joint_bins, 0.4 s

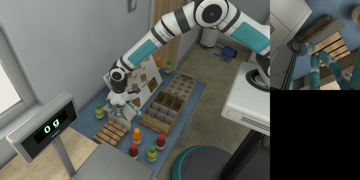R joints -28 53 85 7 40 -66, 597 309 118, 0 8 -100, 2 100 8, 12, tips 0 -14 147, 113 -36 129, 8 11 147, -9 12 147, -106 -34 136. Torso joints 794. Base. Camera 201 803 870, 38 -62 -69, -85 -53 1

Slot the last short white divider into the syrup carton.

128 137 125 129 120 128 20 128 128 128 128 128 128 128 128 128 128 128 128 128 128 128 128 128 128 128
